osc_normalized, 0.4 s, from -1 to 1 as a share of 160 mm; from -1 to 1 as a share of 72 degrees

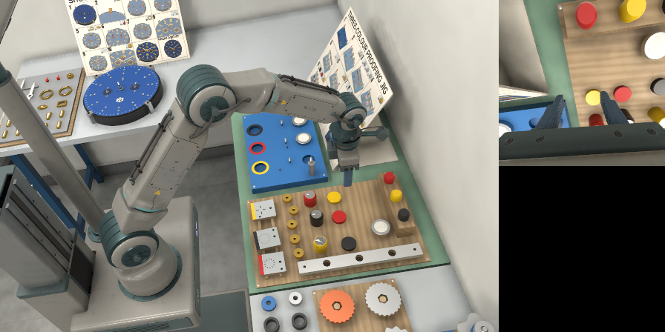R 595 177 81, 0 0 -100, -6 -100 0, 56. Base. Camera 400 -576 1037, -4 66 -75, 99 -10 -14

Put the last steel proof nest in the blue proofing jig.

[0.211, -0.529, -0.047, -0.001, 0.001, 0.005, -0.03, 0.000, 0.000, 0.000]
